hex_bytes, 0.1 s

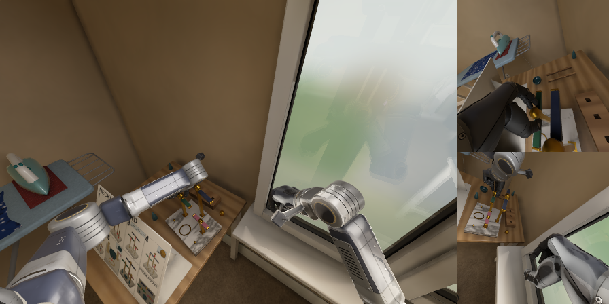R 150 491 294, 0 100 0, -35 0 94, 11, tips 15 29 124, 15 65 125, 6 43 74, -10 40 66, -22 39 60. L -204 609 461, 4 99 12, 96 0 -28, 29, tips 15 -25 124, 24 -68 126, 7 -68 125, -10 -40 63, -21 -39 58. Base. Head 4 39. Camera 1544, 0 63 77, 100 0 0

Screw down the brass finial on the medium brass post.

800800800800800800E3B80080080080080080080080080080080080080080080080180B7FF82F7EE5C9B8E8037F08008008258018008008007FA801814800800800800800800800800
